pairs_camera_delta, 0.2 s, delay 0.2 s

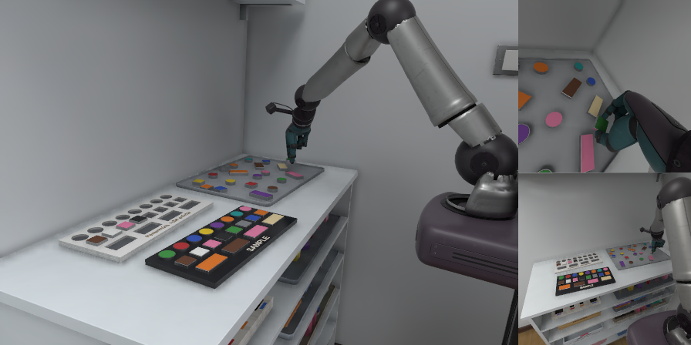R 104 -47 1335, -5 96 27, -9 -27 96, 13, tips 15 28 124, 15 66 125, 6 45 63, -10 43 56, -22 42 51. Base. Camera 362, 5 -96 -27

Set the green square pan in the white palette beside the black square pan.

position x=-73 y=+16 z=-94 rotation rx=+0.7 ry=-12.5 rz=-3.6 grip=-13 thumb thumb_x=+1 thumb_y=+10 thumb_z=-3 index index_x=+1 index_y=-9 index_z=-2 middle middle_x=+0 middle_y=+0 middle_z=+0 ring ring_x=+0 ring_y=+0 ring_z=+0 little little_x=+1 little_y=-1 little_z=+1 | base forward=+0 left=+0 turn_left=+0.0
